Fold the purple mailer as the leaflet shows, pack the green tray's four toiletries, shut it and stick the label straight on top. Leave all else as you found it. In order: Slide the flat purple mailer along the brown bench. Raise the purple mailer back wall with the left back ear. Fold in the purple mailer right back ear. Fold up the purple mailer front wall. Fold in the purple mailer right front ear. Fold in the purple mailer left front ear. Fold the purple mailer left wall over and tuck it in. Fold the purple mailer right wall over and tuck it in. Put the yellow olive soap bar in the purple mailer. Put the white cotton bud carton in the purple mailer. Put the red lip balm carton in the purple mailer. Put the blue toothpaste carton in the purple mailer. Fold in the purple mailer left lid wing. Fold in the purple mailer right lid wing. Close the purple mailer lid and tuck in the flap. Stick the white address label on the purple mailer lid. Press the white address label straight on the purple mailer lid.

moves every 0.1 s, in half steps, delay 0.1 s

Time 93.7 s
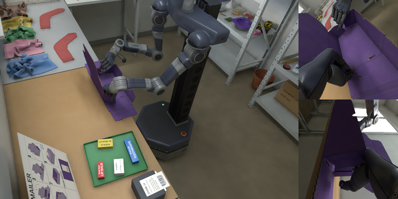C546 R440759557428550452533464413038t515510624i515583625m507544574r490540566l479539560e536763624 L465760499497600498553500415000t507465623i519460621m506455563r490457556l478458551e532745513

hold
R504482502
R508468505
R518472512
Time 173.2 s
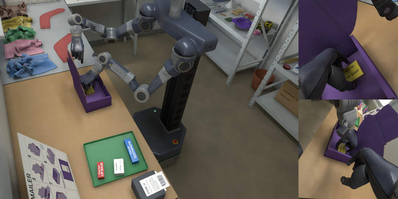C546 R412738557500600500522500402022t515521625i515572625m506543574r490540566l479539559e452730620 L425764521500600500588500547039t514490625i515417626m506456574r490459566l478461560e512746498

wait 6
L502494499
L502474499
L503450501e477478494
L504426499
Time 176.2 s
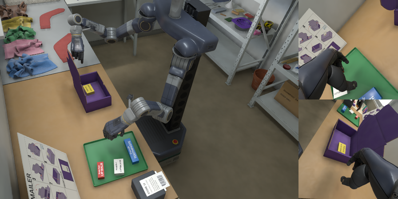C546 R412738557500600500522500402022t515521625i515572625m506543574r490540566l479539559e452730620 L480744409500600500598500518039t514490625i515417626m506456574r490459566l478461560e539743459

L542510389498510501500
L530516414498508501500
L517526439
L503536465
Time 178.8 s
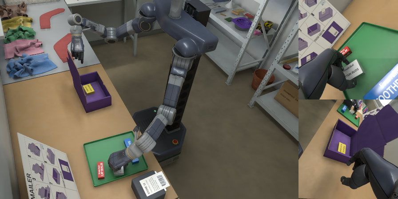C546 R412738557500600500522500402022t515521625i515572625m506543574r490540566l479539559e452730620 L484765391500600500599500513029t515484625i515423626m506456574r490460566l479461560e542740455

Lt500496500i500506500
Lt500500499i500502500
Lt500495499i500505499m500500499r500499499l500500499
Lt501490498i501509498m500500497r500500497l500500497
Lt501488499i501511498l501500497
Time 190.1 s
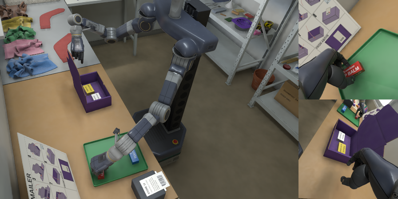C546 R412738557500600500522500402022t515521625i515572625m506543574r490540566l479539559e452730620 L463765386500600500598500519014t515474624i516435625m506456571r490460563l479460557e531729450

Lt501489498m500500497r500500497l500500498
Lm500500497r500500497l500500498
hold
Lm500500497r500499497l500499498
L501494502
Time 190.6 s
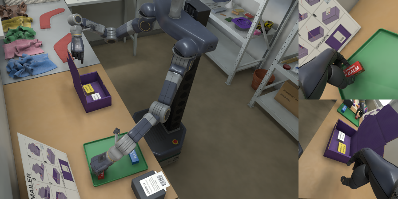C546 R412738557500600500522500402022t515521625i515572625m506543574r490540566l479539559e452730620 L463765386500600500598500519014t515474624i515434625m507456567r490460560l479460554e531729450

L501476502m500500497r500499497l500499498
L503456505
L508450516
L515454533500496500500m500499498r499499499l500499499
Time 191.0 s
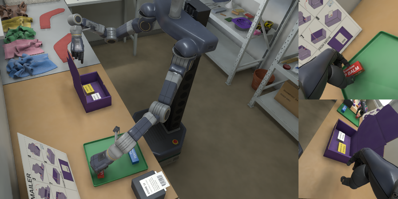C546 R412738557500600500522500402022t515521625i515572625m506543574r490540566l479539559e452730620 L463759386500600500598500519014t515474624i515434625m507456564r490459557l478459552e532728449

L521460558500492500500
L530460578500488500500
L535458594500486500500
L536458606502486499500
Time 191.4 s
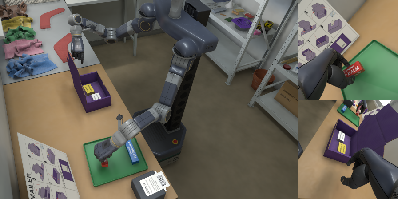C546 R412738557500600500522500402022t515521625i515572625m506543574r490540566l479539559e452730620 L468750400500600499596500526014t515474624i515434625m507455562r490458556l478458551e536739457

L522462614502486499500
L507470617502488499500
L488482617502490499500
L473490616502492499500
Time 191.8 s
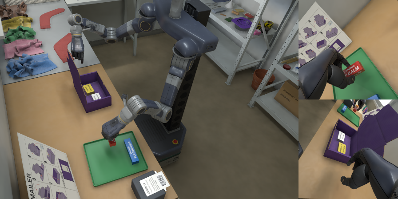C546 R412738557500600500522500402022t515521625i515572625m506543574r490540566l479539559e452730620 L471742427500600499593501537014t515474624i515434625m507455562r490458556l478458551e536748466

L466494616502492499500
L463496615502492499500e484510530
L463496615502494499500
L462496613500494500500
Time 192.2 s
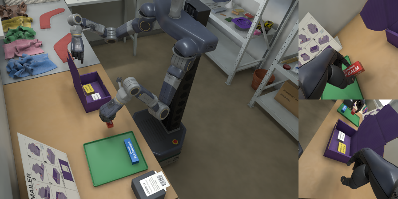C546 R412738557500600500522500402022t515521625i515572625m506543574r490540566l479539559e452730620 L464741449500600499591500542014t515474624i515434625m507455562r490458556l478458551e533750474

L462498613501492502500
L461498612503494501500
L460498607502496499500
L460500603500498500500
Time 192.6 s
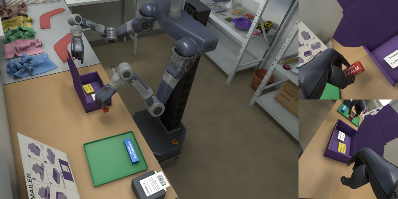C546 R412738557500600500522500402022t515521625i515572625m506543574r490540566l479539559e452730620 L454741477500600500589500546014t515474624i515434625m507455562r490458556l478458551e525750480

L460504603
L459504598
L463508589
L468516576
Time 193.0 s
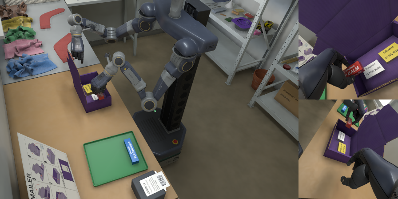C546 R412738557500600500522500402022t515521625i515572625m506543574r490540566l479539559e452730620 L445742498500600500588500547014t515474624i515434625m507455562r490458556l478458551e517747487

L480532549
L492548524e516516506
L498554508e527520501
L503548501
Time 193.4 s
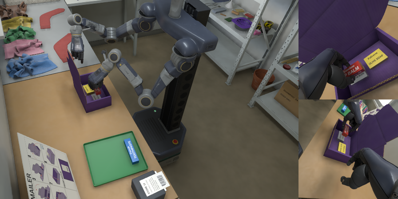C546 R412738557500600500522500402022t515521625i515572625m506543574r490540566l479539559e452730620 L441750505500600500589500547014t515474624i515434625m507455562r490458556l478458551e519750490

L503540501
L502534499
L502518499
hold
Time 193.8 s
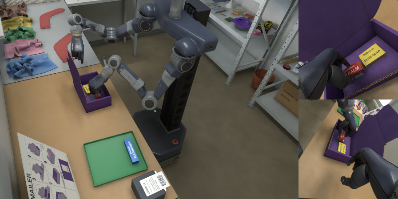C546 R412738557500600500522500402022t515521625i515572625m506543574r490540566l479539559e452730620 L441759505500600500588500547014t515474624i515434625m507455562r490458556l478458551e523753491

hold
L504500499
hold
Lt500495499i501505499
L502498499t500499500i500501500
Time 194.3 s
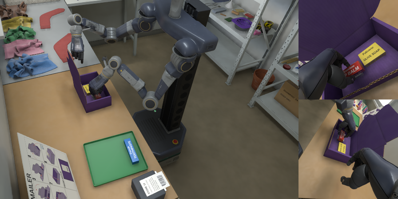C546 R412738557500600500522500402022t515521625i515572625m506543574r490540566l479539559e452730620 L442759505500600500589500546015t515474624i515434625m507455562r490458556l478458551e524753491

Lt500502500i500499500
Lt500503500i500497500
Lt500504500i500496500
Lt500507500i500492500m500501503r500501502l500501501
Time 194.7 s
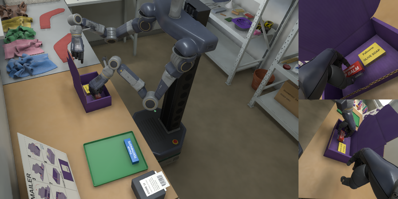C546 R412738557500600500522500402022t515521625i515572625m506543574r490540566l479539559e452730620 L441759505500600500589500546019t515477624i515431626m507455562r490458556l478458551e523753491

Li500492500m500501507l501502505
Li500495500m500502507r500501506l500501503
Lm500500506r500501504l501502503
Lm500500505l501502503
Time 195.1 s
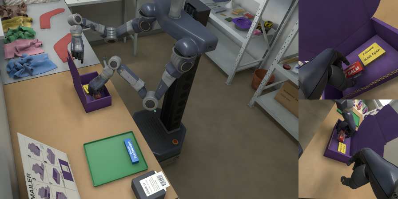C546 R412738557500600500522500402022t515521625i515572625m506543574r490540566l479539559e452730620 L441759505500600500589500546028t515483624i515423626m507457569r490460561l478460555e523753491

Lr500500502
Lr500500502
L502486499m500500501r500500502l500500502
L502462499r500500502
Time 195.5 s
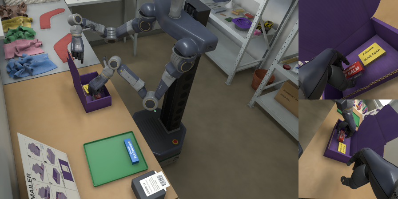C546 R412738557500600500522500402022t515521625i515572625m506543574r490540566l479539559e452730620 L441759505500600500589500547028t515483624i515423626m507457573r490460563l479462558e523752491

L505440497r500500502
L511428491l500499501
L520434475
L534456454
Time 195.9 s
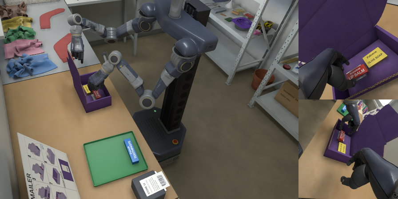C546 R412738557500600500522500402022t515521625i515572625m506543574r490540566l479539559e452730620 L443744503500600500589500546028t515483624i515423626m507457574r490460566l478461559e516748489

L552476430500502500500
L570488409500504500500
L581490394500504500500
L584492388e561518465
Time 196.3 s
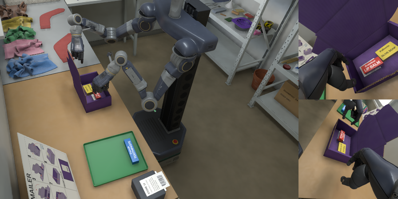C546 R412738557500600500522500402022t515521625i515572625m506543574r490540566l479539559e452730620 L455741487500600500589500545028t515483624i515423626m507457574r490460566l478461560e525751483

L584496383500504500500
L580500381
L577506380499504498500
L574508380499504498500
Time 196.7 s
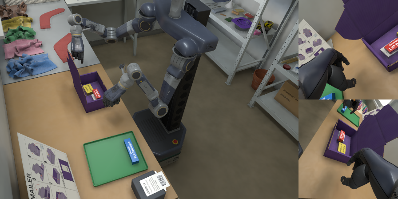C546 R412738557500600500522500402022t515521625i515572625m506543574r490540566l479539559e452730620 L472740462499600500590500543028t515483624i515423626m507457574r490460566l478461560e538754478

L573512378499504498500
L573512378500504500500
L571512382500504500500
L565510388498504501500
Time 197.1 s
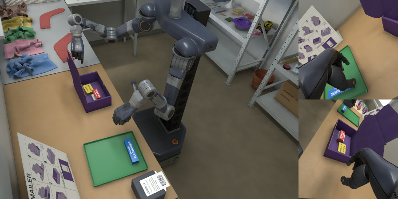C546 R412738557500600500522500402022t515521625i515572625m506543574r490540566l479539559e452730620 L488743435500600501592500540028t515483624i515423626m507457574r490460566l478461560e545754473

L555514405
L538522427499502498500
L520532454
L502540477
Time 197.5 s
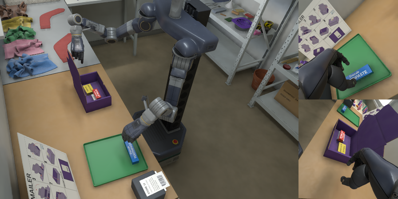C546 R412738557500600500522500402022t515521625i515572625m506543574r490540566l479539559e452730620 L498747416500600501593500538028t515483624i515423626m507457574r490460566l478461560e548752468

L495534492
L496516501
hold
L501498502
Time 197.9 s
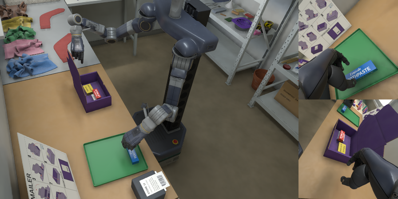C546 R412738557500600500522500402022t515521625i515572625m506543574r490540566l479539559e452730620 L497753414500600500593500538028t515483624i515423626m507457574r490460566l478461560e549753471

hold
L502508499t500501500i500499500
L502524499
L503534501
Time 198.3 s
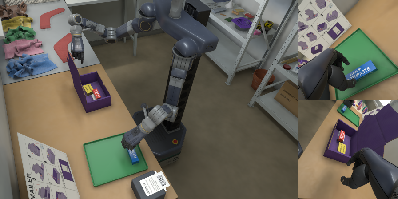C546 R412738557500600500522500402022t515521625i515572625m506543574r490540566l479539559e452730620 L497756414500600500593500538029t515484624i515423626m507457574r490460566l478461560e549754472

L503534501
L503532501
L503530501
L503522501
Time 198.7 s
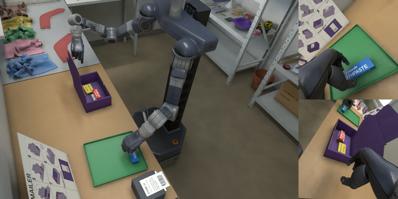C546 R412738557500600500522500402022t515521625i515572625m506543574r490540566l479539559e452730620 L498763414500600500593500538029t515484624i515423626m507457574r490460566l478461560e550756476

hold
hold
hold
Lt500495500i500506500
hold
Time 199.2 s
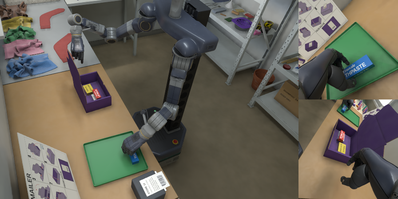C546 R412738557500600500522500402022t515521625i515572625m506543574r490540566l479539559e452730620 L498764414500600500593500538029t515484624i515423626m507457574r490460566l478461560e551757477

Lt500495500i500506500
Lt500496500i500506500
Lt500496500i500506500
Lt500496500i500507500
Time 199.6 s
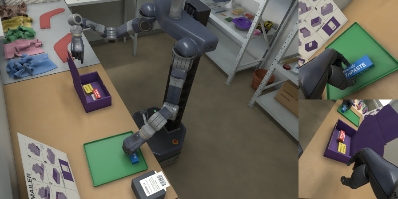C546 R412738557500600500522500402022t515521625i515572625m506543574r490540566l479539559e452730620 L498764414500600500593500538019t515478625i515431626m507457574r490460566l478461560e551757477

Lt500498499i500504499
Lt500494499i501507498m500500499r500499499l501500499
Lt501489498i502511497m500500497r500500497l501500497
Lt501487497
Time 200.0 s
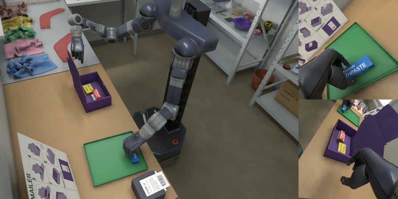C546 R412738557500600500522500402022t515521625i515572625m506543574r490540566l479539559e452730620 L498764414500600500593500538018t515478624i515433626m507457573r490460564l479461558e551757477

Lt501487497i501512497m500500497r500500497l501500497
Lm500500497r500500497l501499498
Lm500500497l501499498
Lm500500497r500500497l500500498
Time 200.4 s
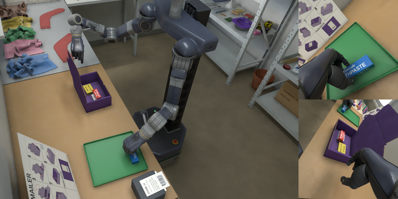C546 R412738557500600500522500402022t515521625i515572625m506543574r490540566l479539559e452730620 L498764414500600500593500538017t515477624i515433626m507457569r490460561l479460555e551757477

hold
Lm500500497r500499497l500500498
L501486502
L501464502m500500497r500499498l500499498
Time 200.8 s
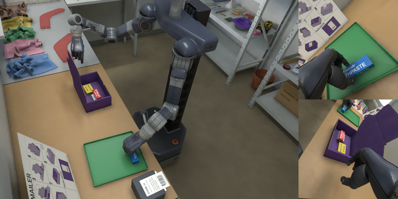C546 R412738557500600500522500402022t515521625i515572625m506543574r490540566l479539559e452730620 L498763414500600500593500538017t515477624i515433626m507457565r490459558l479460553e550756476

L495448510
L487446528500498500500
L475444550500496500500m500499499r500499499l500499499
L463442572500494500500
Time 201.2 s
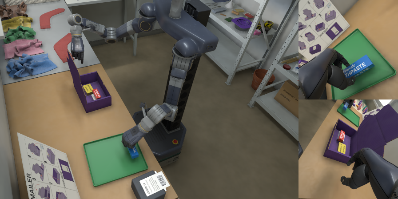C546 R412738557500600500522500402022t515521625i515572625m506543574r490540566l479539559e452730620 L495752419500600500592500539017t515477624i515433626m507456563r490459557l478459551e548754473

L453446588500494500500e478496500
L442454598500494500500t500488498r499498499e475496502
L434466600500494500500
L428480602
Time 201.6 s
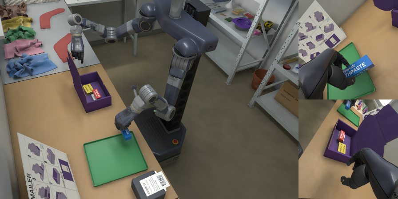C546 R412738557500600500522500402022t515521625i515572625m506543574r490540566l479539559e452730620 L482742440500600499590500544017t515477624i515433626m507456563r490457555l478458551e542754474

L425490601501498502500
L424494600501496502500
L424496600
L424496600500498500500
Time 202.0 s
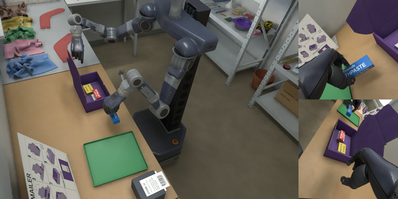C546 R412738557500600500522500402022t515521625i515572625m506543574r490540566l479539559e452730620 L463741464500600500589500546017t515477624i515433626m507456563r490457555l478458551e533752478

L426498599500498500500
L429498596
L431500595
L434502596
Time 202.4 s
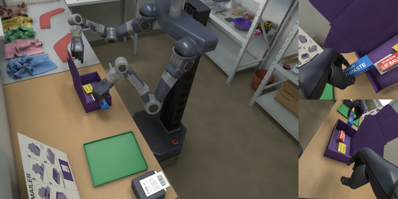C546 R412738557500600500522500402022t515521625i515572625m506543574r490540566l479539559e452730620 L449741483500600499589500546017t515477624i515433626m507456563r490457555l478458551e521748482

L435502595e447474525
L435502595501500502500e446470528
L437502589
L442506583
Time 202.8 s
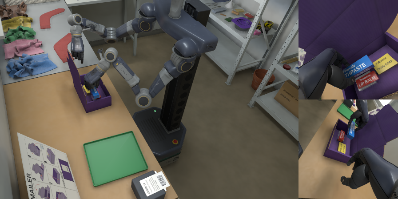C546 R412738557500600500522500402022t515521625i515572625m506543574r490540566l479539559e452730620 L432742506500600500589500547017t515477624i515433626m507456563r490457555l478458551e509742489

L456518567
L472536542
L487550520
L497554507
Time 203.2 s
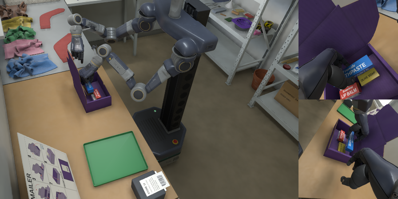C546 R412738557500600500522500402022t515521625i515572625m506543574r490540566l479539559e452730620 L426749514500600500589500547017t515477624i515433626m507456563r490457555l478458551e507741495

L503550501
L503542498
L503528498
hold
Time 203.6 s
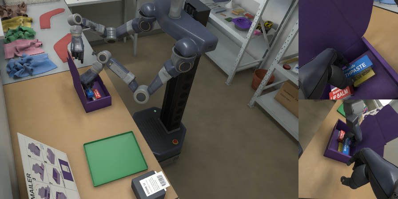C546 R412738557500600500522500402022t515521625i515572625m506543574r490540566l479539559e452730620 L426759515500600500589500546017t515477624i515433626m507456563r490457555l478458551e511745495

hold
hold
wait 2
L503498498
hold
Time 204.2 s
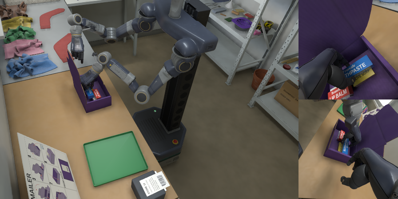C546 R412738557500600500522500402022t515521625i515572625m506543574r490540566l479539559e452730620 L426759514500600500589500546017t515477624i515433626m507456563r490457555l478458551e511746495

hold
L503498498
hold
Rt500505500i500497501 Lt501491498i502509498
Lt500497499i500503499
Rt500501500i500498500 Lt500501500i500499500
Rt500507498i500493498m500501499r500500499 Lt500502500i500498500
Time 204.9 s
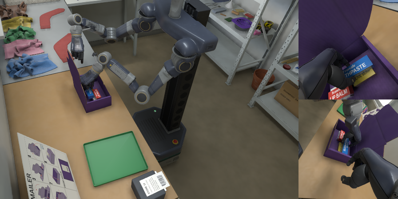C546 R412738557500600500522500402017t516525625i515570626m506543574r490540566l479539559e452730620 L426759514500600500589500546019t515478624i515433626m507456563r490457555l478458551e511746495

Rt499501500i499498500m500501500r500499500 Lt500503500i500497500
Rr500499500 Lt500504500i500496500
Rr500500501 Lt500507500i500491500m500501505r500502504l500502504
Rt500499500r500501500 Lt500504500m500501506l500501503
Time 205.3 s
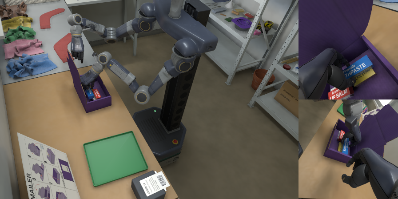C546 R412738557500600500522500402015t515526625i515569626m506544574r490540566l479539559e452730620 L426759514500600500589500546026t514483624i515427626m507456564r490457556l478459552e511746495

Lm499500506r500502507l501502506
Li500499500m499500506r500500504
Ri500499499 Lm500500505r500500502l500500503
Lr500500502l500500502
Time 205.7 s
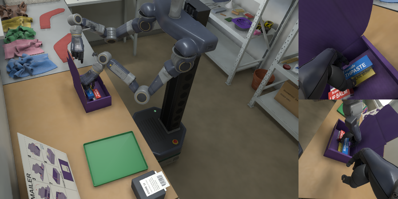C546 R412738557500600500522500402015t515526624i515568626m506544574r490541566l479539559e452730620 L426759514500600500589500546030t514485624i515422626m506457572r490459563l478461557e511746495

L503496501m500500502r500500502
L503474501r500500502
L503448498r500500502l501500501
L505424497501500502500
